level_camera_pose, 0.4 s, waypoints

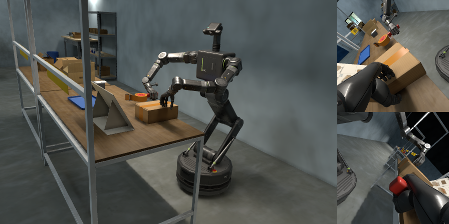R -87 701 2309, 14 94 -32, 52 -34 -78, 0, tips 15 58 98, 20 34 73, 4 33 73, -9 28 72, -20 29 86. L 29 592 1858, -2 100 1, 56 2 -83, 52, tips 15 -13 125, 21 -80 126, 4 -81 126, -13 -81 122, -27 -83 110. Base. Camera 1491, 2 32 95, 100 -5 0
R478675827514594468552466422000t500500500i500500500m500500500r500500500l500500500 L507648714498600501556502417052t500500500i500500500m500500500r500500500l500500500 B500500500

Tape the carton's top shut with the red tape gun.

R478681827514593465551463422000t505519475i500502497m501500497r500501493l501500500 L508650714500600500557500418053i499499500m501499501
